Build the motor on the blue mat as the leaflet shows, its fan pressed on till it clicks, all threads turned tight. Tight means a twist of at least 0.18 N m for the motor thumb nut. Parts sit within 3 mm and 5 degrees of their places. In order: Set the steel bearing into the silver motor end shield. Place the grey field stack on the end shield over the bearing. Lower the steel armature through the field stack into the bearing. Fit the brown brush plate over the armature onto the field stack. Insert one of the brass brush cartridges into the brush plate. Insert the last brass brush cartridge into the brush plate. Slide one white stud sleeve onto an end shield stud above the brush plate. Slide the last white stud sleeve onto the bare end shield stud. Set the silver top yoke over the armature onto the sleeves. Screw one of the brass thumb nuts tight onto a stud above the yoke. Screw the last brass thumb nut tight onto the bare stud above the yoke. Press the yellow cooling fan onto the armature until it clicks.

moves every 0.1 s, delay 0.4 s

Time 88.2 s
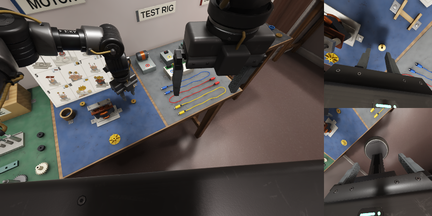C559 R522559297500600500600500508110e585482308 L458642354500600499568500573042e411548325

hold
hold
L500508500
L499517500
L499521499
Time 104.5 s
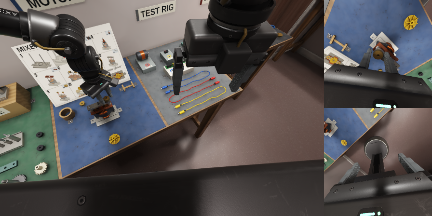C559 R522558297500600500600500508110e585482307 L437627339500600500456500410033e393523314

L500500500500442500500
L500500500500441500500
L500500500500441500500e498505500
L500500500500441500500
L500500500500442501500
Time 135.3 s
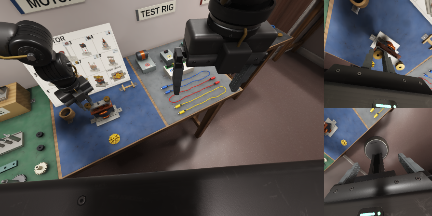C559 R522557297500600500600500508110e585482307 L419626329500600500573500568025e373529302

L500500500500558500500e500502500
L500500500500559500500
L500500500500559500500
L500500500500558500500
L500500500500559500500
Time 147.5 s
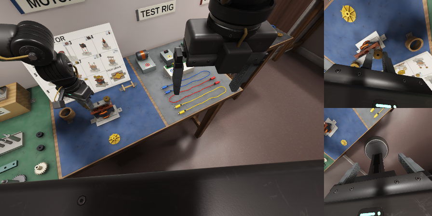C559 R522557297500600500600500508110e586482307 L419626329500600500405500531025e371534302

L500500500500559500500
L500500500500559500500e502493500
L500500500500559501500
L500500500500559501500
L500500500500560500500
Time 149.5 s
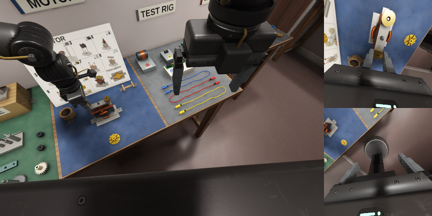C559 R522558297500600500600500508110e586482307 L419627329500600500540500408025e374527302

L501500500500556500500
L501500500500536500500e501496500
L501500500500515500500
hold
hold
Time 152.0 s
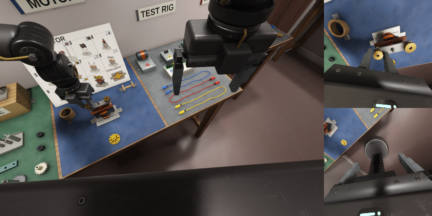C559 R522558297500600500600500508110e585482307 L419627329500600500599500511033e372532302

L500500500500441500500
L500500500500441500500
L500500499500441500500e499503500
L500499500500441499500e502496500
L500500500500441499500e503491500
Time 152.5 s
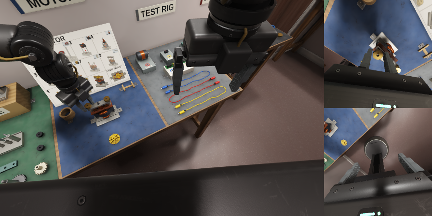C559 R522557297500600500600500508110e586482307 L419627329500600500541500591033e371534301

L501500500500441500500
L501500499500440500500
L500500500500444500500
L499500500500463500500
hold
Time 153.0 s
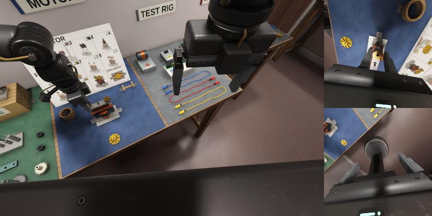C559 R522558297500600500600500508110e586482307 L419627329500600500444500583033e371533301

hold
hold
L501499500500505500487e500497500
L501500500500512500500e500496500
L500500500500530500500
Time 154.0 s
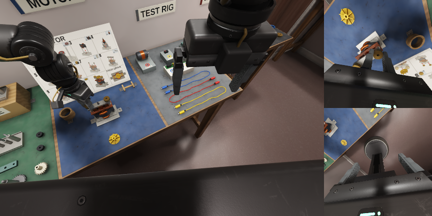C559 R522557297500600500600500508110e585482307 L419627329500600500409500542025e371534301

L500500500500559501500
L500500500500559501500
L500500500500558500500e502495500
L500500500500558500500
L500500500500559500500
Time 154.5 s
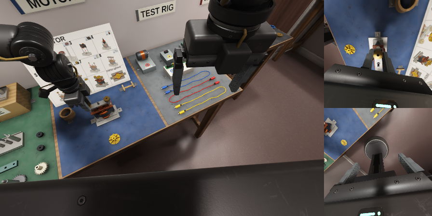C559 R522558297500600500600500508110e585482307 L419627329500600500487500599025e371532302

L500500501500560500500
L500500501500559500500e503493501
L500500501500559500500
L500500501501559500500
L500500501501560500500
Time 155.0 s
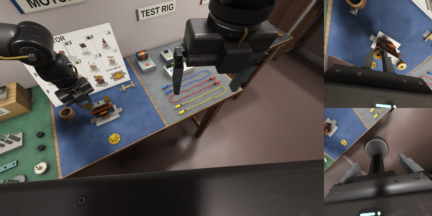C559 R522557297500600500600500508110e585482307 L419627329500600500577500563025e372530302

L500500501500560500500
L500500501500559500500e503495501
L501500501500559500500
L501500501501559500500e500502500
L501500500501559500500
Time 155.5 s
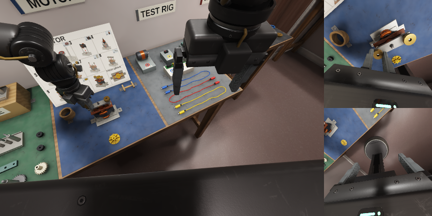C559 R522558297500600500600500508110e585482307 L419627329500600500597500476025e373528302

L501500500500560500500
L501500500500559500500
L501500500500559500500
L501500500500559500500
L501500500500556500500
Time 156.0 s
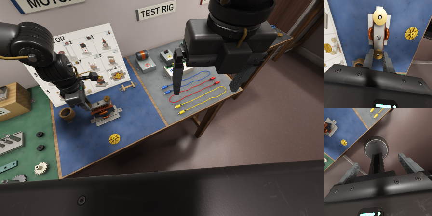C559 R522557297500600500600500508110e586482307 L419627329500600500521500402025e374528302

L501500500500537500500
hold
hold
hold
L501500500501495500510e501497500
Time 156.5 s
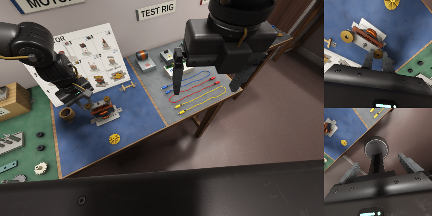C559 R522557297500600500600500508110e586482307 L419627329500600500428500430025e374527302

L501500500500487500508
L501500500500470500500
L500500500500453500500
L499500500500443500500
L499500499500441500500e498503499
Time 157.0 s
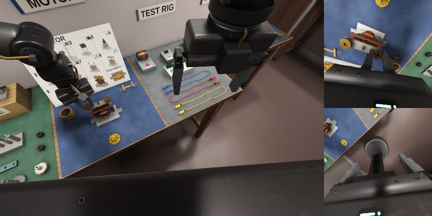C559 R522557297500600500600500508110e586482307 L419627329500600500421500439025e374526302

L499500500500441500500
L500499500501441500500
L501499500501440500500e497503499
L500500500500440500500
L500501500500441500500
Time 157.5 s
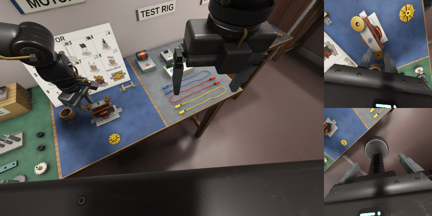C559 R522557297500600500600500508110e586482307 L419627329500600500486500401035e374528302

L500500500500440500500e499503500
L500500500500441500500
L500500499500441500500
L500500499500441500500
L500500500500441500500e497502499
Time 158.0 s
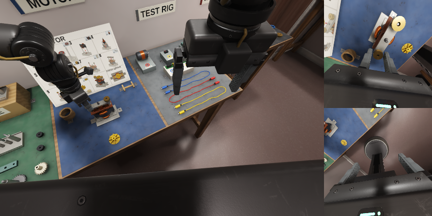C559 R522558297500600500600500508110e585482307 L419627329500600500577500437033e372530302

L500500500500440500500
L500499500500440500500
L501500500500440500500e499503500
L500500500500440500500
L500500500500441500500
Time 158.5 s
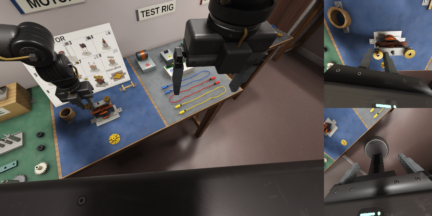C559 R522557297500600500600500508110e585482307 L419627329500600500594500533033e372532302

L500500500500440500500e497504499
L500500500500440500500
L500500500500441500500
L501500500500441500500e500496500
L500500499500441500500e502489500
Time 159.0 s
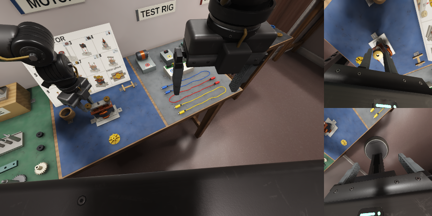C559 R522558297500600500600500508110e585482307 L419627329500600500521500598033e371534302

L500499500500441500500
L500499500500444500500
L500500500500462500500
hold
hold
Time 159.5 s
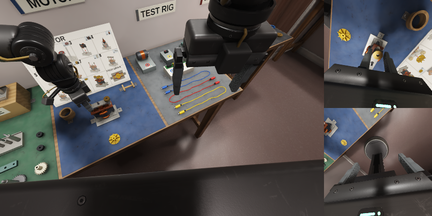C559 R522558297500600500600500508110e586482307 L419627329500600500434500575033e371534302

hold
L501500499500505500481
L501500500500513500500
L500500500500530500500e501495500
L500500500500547500500
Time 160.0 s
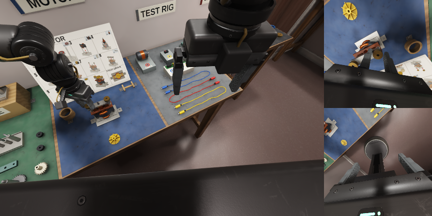C559 R522557297500600500600500508110e586482307 L419627329500600500402500521033e371534302

L500500500500558500500
L500500500500559500500e501495500
L500500500500559500500
L500500500500560500500
L500500500500559500500
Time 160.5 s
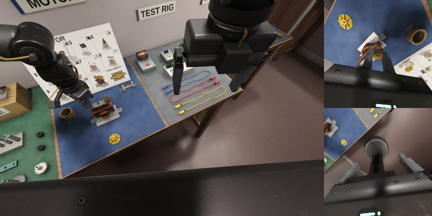C559 R522557297500600500600500508110e586482307 L419627329500600500417500556025e371533302

L500500500500559500500e502493500
L500500500500560500500
L500500500500560500500
L500500500500560501500
L500500500500560501500e502494501
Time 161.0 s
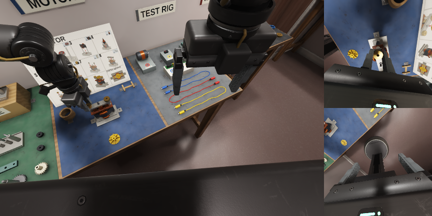C559 R522558297500600500600500508110e585482307 L419627329500600500505500600025e372532302

L500500500500560500500
L500500500500559500500
L500500500500560500500e501496500
L500500500500560500500
L500500500500560500500
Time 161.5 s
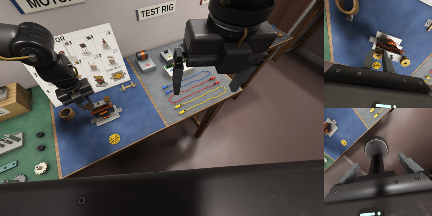C559 R522557297500600500600500508110e585482307 L419627329500600500588500547025e373529302

L500500500500559500500
L500500500500559500500e499503500
L500500500500559500500
L500500500500555500500
L500500500500550500500
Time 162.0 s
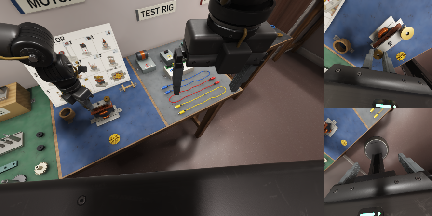C559 R522558297500600500600500508110e585482307 L419627329500600500585500448025e373528302

L500500500500542500500
L500500500500535500500
L500500500500526500500
L500500500500519500500
L500500500500511500500
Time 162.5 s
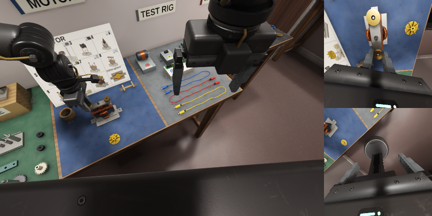C559 R522558297500600500600500508110e585482307 L419627329500600500508500400026e373528302

hold
hold
hold
L501500500500501500540
L501500500500501500540
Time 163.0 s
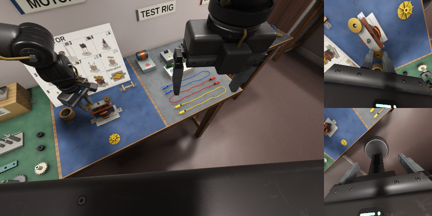C559 R522558297500600500600500508110e585482307 L419627329500600500468500405025e373528302

L501500500500501500540
L501500500500500500540
hold
hold
hold
hold
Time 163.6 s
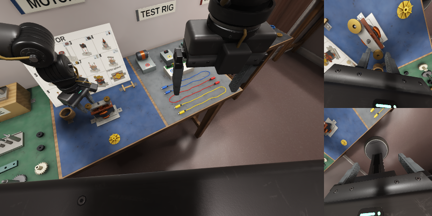C559 R522558297500600500600500508110e585482307 L419628329500600500466500406047e374528302

L500494499
L501485499500498500500e500487496
L506480493500493500500
L515482483500487500500
L523494476500483500500
L526511473500481500500
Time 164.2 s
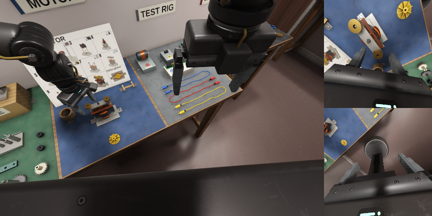C559 R522558297500600500600500508110e585482307 L419626329500600500467500406066e374528302

L526526473500480500500
L524533474500480500500
L524535475499480500500e523525523
L523535475499480500500e527527523
L522532475500481500500
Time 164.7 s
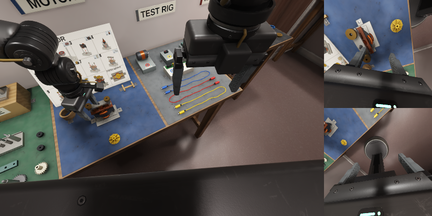C559 R522558297500600500600500508110e585482307 L428624320500600501492501400066e377524304

L520529478500483499500
L516524482500487499500
L512518487500492500500
L507510492
L503504497
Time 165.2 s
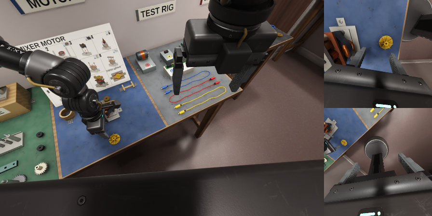C559 R522558297500600500600500508110e585482307 L440641307500600500525500403066e389537315

L501501499
hold
hold
L500508501
L499517501
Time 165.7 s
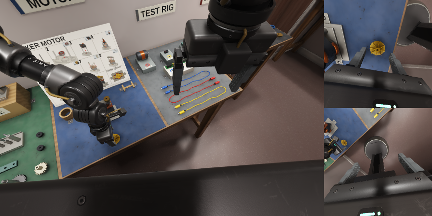C559 R522558297500600500600500508110e585482307 L444647303500600500535500406066e395545319

L499520501
L499517500
L500511500
hold
hold
hold
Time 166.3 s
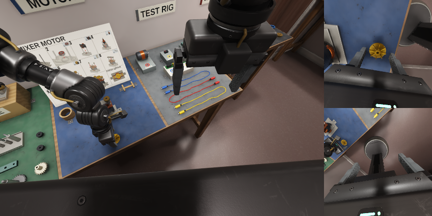C559 R522558297500600500600500508110e585482307 L444652303500600500534500406066e395550319

L500500500500500500479
hold
hold
hold
hold
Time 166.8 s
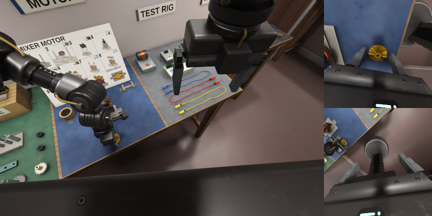C559 R522558297500600500600500508110e585482307 L444655303500600500534500406066e395553319

hold
L500495500500500500495
L499487501500499500500
L497476505500498500500e497475499
L495466511500497500500e491465495
L492459516500497500500e488457491
L490456520500496500500
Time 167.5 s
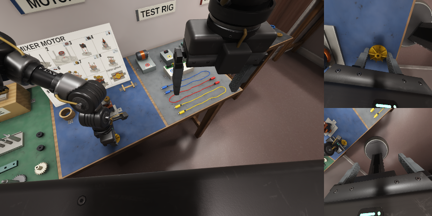C559 R522558297500600500600500508110e585482307 L444655303500600500534500406049e395553319

L488454523500496500500
L487456524500496500500
L485461530500496500500
L482471536500496500500
L481484538500496501500
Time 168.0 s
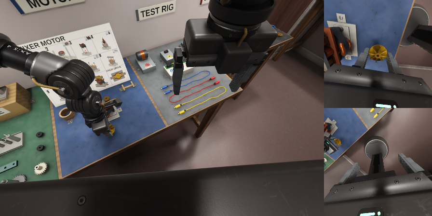C559 R522557297500600500600500508110e585482307 L441638309500600500539500408049e390535316

L482495536500496501500e496496496
L486502530
L490503521500499500500
L494503512
L497501505
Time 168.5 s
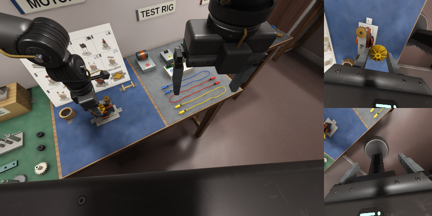C559 R522558297500600500600500508110e585482307 L433621325500600500545500411049e382523308

hold
hold
hold
L500501500
L501503499
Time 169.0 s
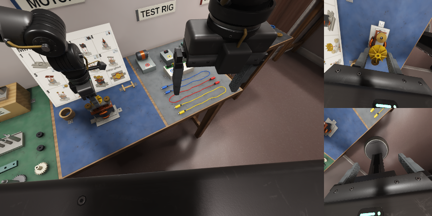C559 R522558297500600500600500508110e585482307 L428622334500600499547500412049e382524307

L501505499
L501505500
L500505500
L500505500
L500505500
L500505500
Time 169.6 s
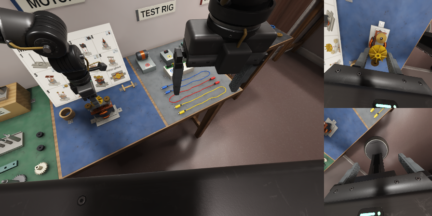C559 R522558297500600500600500508110e585482307 L428623334500600500547500412049e382524308

L500505500
L500505500
L500504500
hold
L500500500
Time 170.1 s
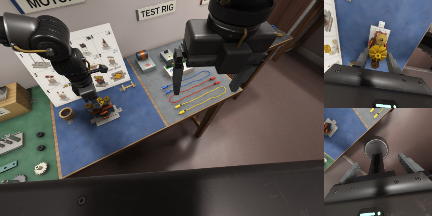C559 R522558297500600500600500508110e585482307 L428626334500600500547500412049e382526308

hold
L500500500
hold
hold
hold
L500502500500500500490
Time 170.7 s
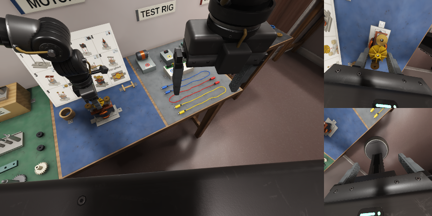C559 R522558297500600500600500508110e585482307 L428627334500600500547500412049e382527309

L500504500
L500506500
L500509500
L500511500
L500512500
L499512500
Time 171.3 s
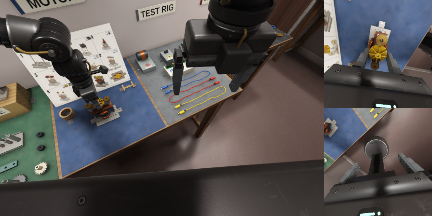C559 R522558297500600500600500508110e585482307 L428627334500600500547500412049e382527309

hold
hold
hold
L500507500
L500504500
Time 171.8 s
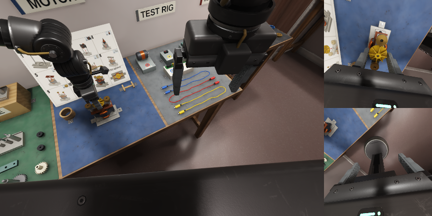C558 R522558297500600500600500508110e585482308 L428628335499600500547500412049e382528310

L500501500
L500498500
L500497499
hold
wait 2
L500498500
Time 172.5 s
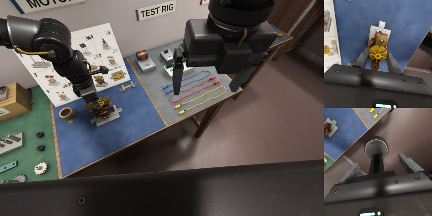C559 R522557297500600500600500508110e586482307 L428627334500600500547500412049e382528309

L500500500
hold
hold
hold
L501498499500500500523
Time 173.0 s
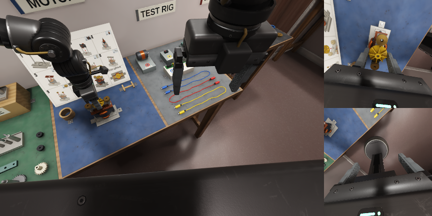C559 R522557297500600500600500508110e586482307 L428627334500600500547500412049e382527309

hold
hold
hold
hold
L499501500
L499499500
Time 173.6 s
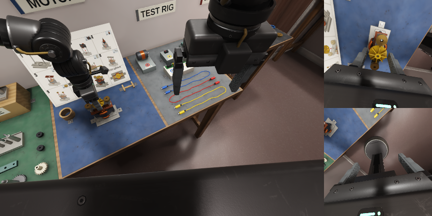C559 R522558297500600500600500508110e586482307 L429627334500600500547500412064e382528309

L500490500
L501478499
L503464496
L506455491
L509457486
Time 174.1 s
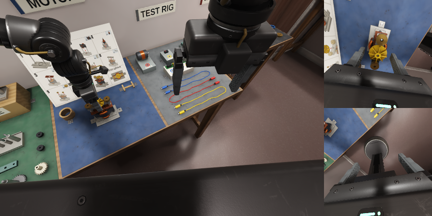C559 R522558297500600500600500508110e585482307 L428627334500600499547500412072e382527309

L511465482500500500500
L510475483e503479492
L508484488
L504492493
hold
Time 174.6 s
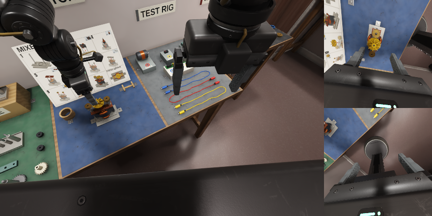C559 R522558297500600500600500508110e585482307 L431608330500600500547500412072e381517304

L500500500
hold
hold
hold
hold
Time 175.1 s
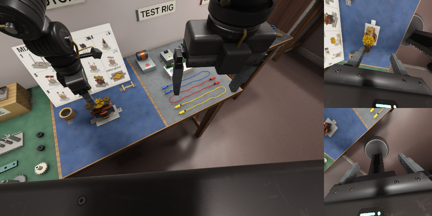C559 R522558297500600500600500508110e585482307 L434602325500600500547500412072e382510302

hold
hold
hold
hold
hold
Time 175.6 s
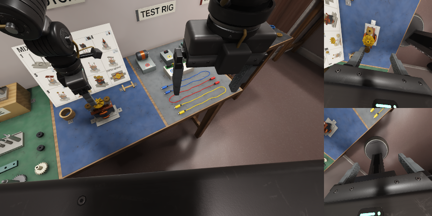C559 R522558297500600500600500508110e585482307 L434603326500600500547500412072e382510302

hold
hold
hold
